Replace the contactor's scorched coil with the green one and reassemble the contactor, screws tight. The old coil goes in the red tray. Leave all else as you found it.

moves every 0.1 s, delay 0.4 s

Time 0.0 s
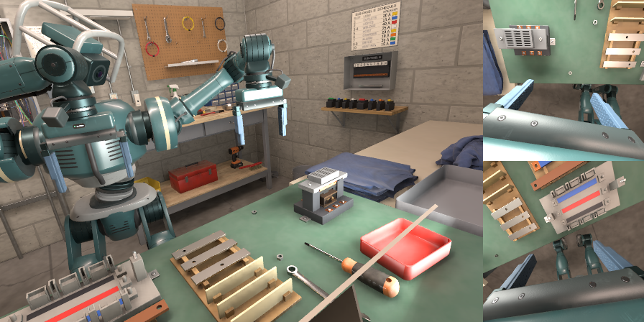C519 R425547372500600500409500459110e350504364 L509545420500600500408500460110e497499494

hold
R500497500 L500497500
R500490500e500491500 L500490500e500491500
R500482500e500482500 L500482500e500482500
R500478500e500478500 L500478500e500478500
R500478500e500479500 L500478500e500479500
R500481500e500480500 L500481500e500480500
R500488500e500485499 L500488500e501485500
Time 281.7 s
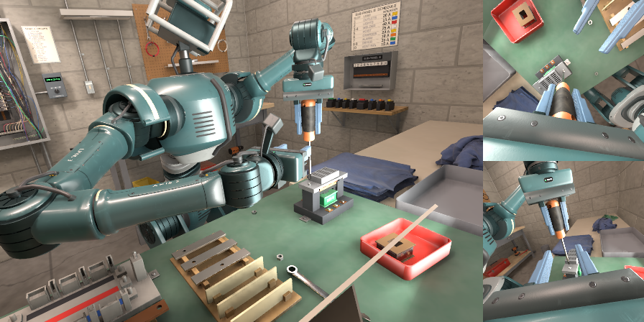C519 R526545391556505583583500444044e421542333 L536541412500600500400500505033e561484482

L500498498500444500500
L501498498500444500500e485483500
L501499499500443500500
L501499500500443500500e483483500
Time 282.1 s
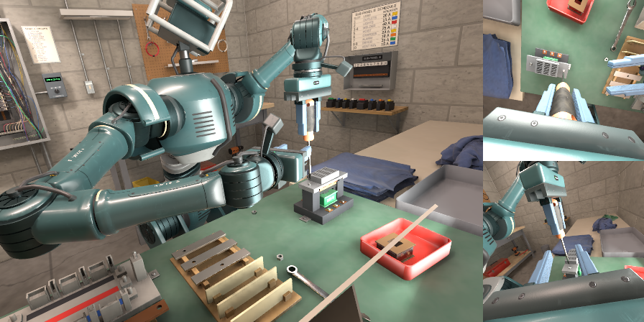C519 R526545391556505583583500444044e421542333 L536541411500600500432500426033e556477483

L502499500500447500500
L501499499500468500500e494495500
L500499500500489500500
hold
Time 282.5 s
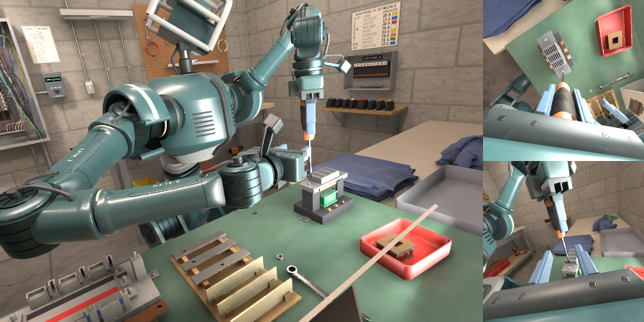C519 R526545391556505583583500444044e421542333 L537541411500600500513500401033e549469483

hold
hold
hold
L497508499
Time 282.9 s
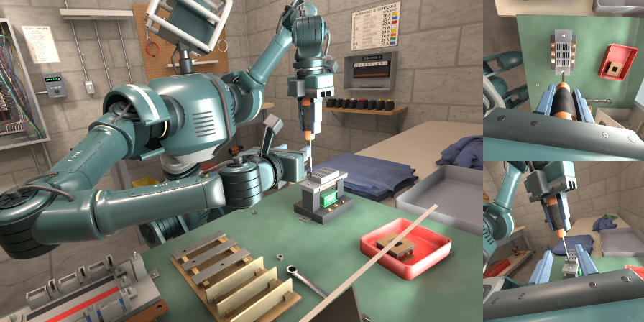C519 R526545391556505583583500444044e421542333 L537540411500600500541500409033e548468483

L495516498
L497516499
L499511499500504500500
L500506500500523500500
L500506501500542501500e514513500
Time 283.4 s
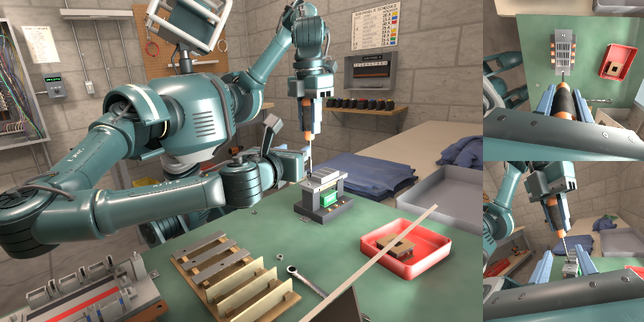C519 R526545391556505583583500444044e421542333 L536543410500600500541500409033e548469482

L500506501500549501500e515515501
L499506501500551500500e515517500
L500507502500553500500e515518500
L501507502500552501500e514517501
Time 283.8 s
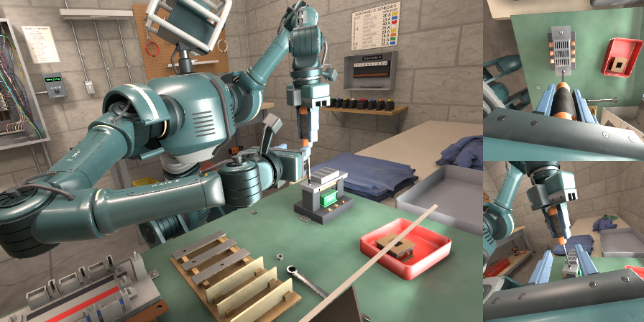C519 R526545391556505583583500444044e421542333 L535545410501600500518500402033e551472481

L501507502500552501500e514518500
L501507501500552501500e513518499
L501507501500552501500e511517499
L501507501500552501500e511517499
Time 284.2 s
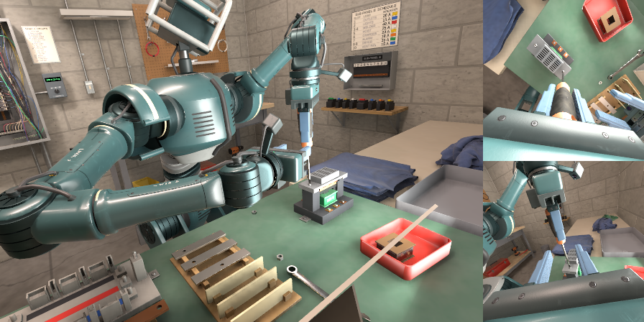C519 R526545391556505583583500444044e421542333 L535545411501600500444501417033e557478481

L501507501500552500500e511518499
L501507501500553501500e510517499
L502507500500553501500e509517499
L502507500500550501500e508517498
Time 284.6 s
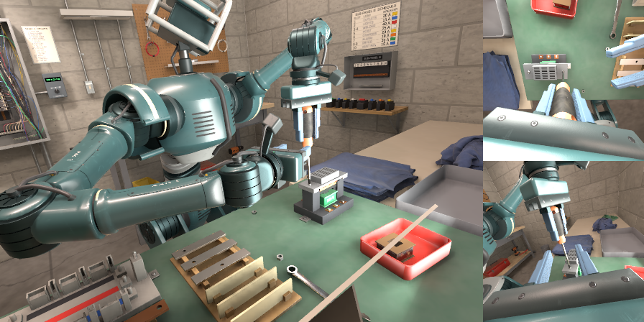C519 R526545391556505583583500444044e421542333 L535545411501600500402501481033e561484481

L501507500500531501500e505511499
L500507500500512501500
hold
hold
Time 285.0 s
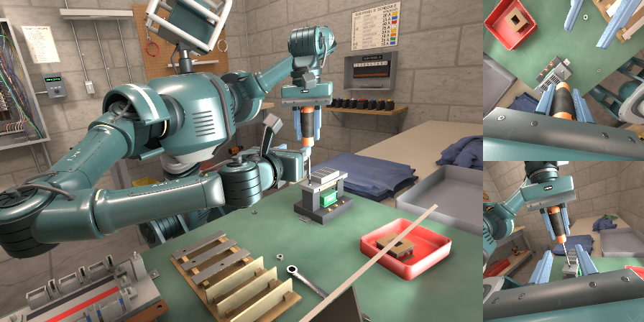C519 R526545391556505583583500444044e421542333 L536545412501600500416501555033e565490481

L500508500500519501500
L501508499500533501500
L500508499500524501500
L500508500
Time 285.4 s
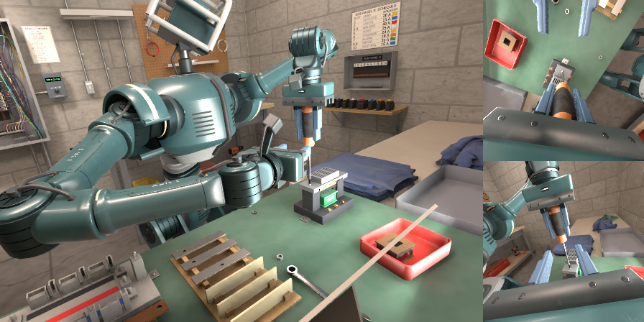C519 R526545391556505583583500444044e421542333 L536545412501600500427501568033e565491481

hold
hold
L499506500501496501500
L499504500501491501500
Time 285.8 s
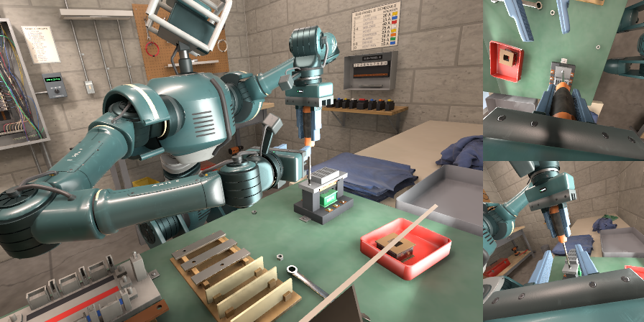C519 R526545391556505583583500444044e421542333 L536545411501600500449501586033e566493481

L500501500500492501500e498496501
L500498500
L500494500
L499490500500499500500
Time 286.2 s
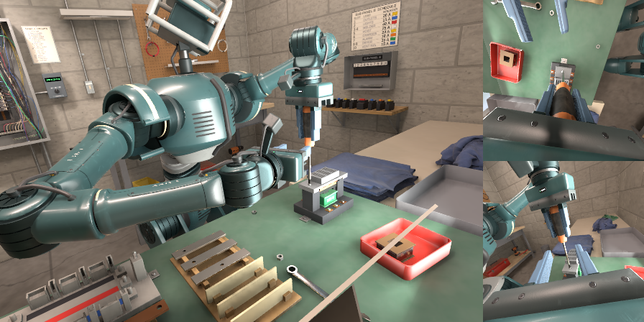C519 R526545391556505583583500444044e421542333 L536545411501600500446501584033e566493480

L500490500500493500500
L500491500500486500500
L500488499500477500500
L499486496501468500500e491485498
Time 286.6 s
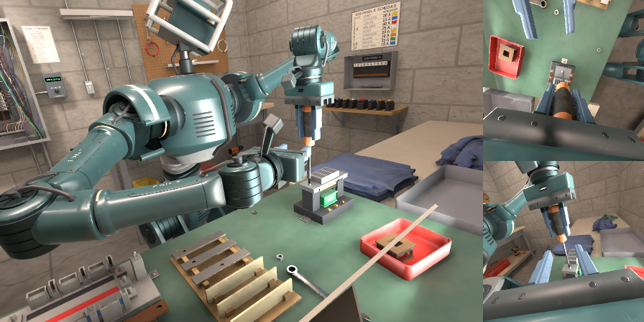C519 R526545391556505583583500444044e421542333 L536543411500600500441500581033e565491481

L494491488501460500500e487483491
L489497480500454500500e484485483
L487499476500450500500e482486480
L486499476500449500500e480486479
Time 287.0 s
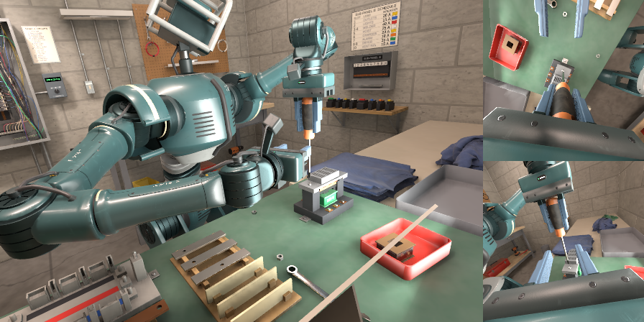C519 R526545391556505583583500444044e421542333 L536539411500600500425500567033e564489481

L486500477499450500500e479487480
L486500478499452500500e479489481
L487500480500458500500e480491483
L489500483500464500500
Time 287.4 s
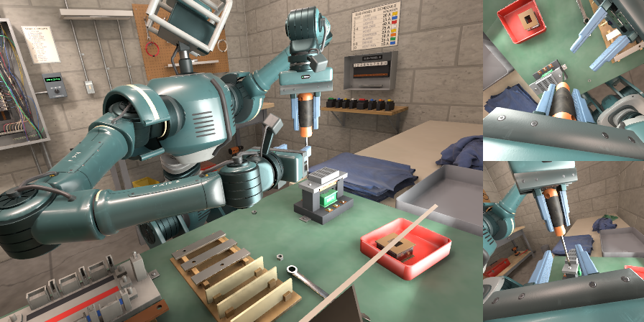C519 R526545391556505583583500444044e421542333 L532537404500600501400500504033e557482474

L492500488500473500500
L495499493500482500500
L497499496499491500500
hold
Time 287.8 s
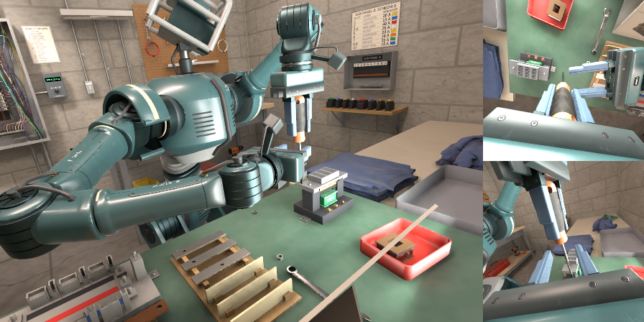C519 R526545391556505583583500444044e421542333 L526537393500600501426500432033e546476464

L500500500500500500500
hold
hold
R499500499500500500460
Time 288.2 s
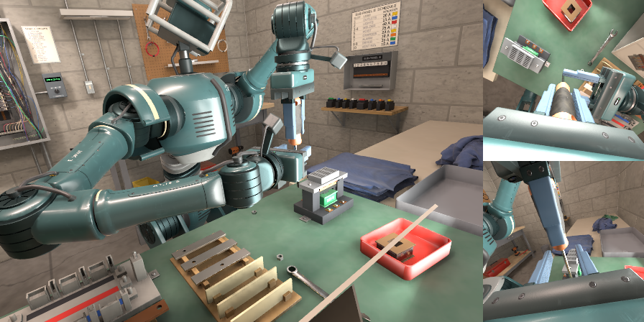C519 R526545391556505583583500444044e421542333 L524537390500600500444500417033e544476462

R498500498500500500460
R499500498500500500460
R500500499500500500466
hold
hold
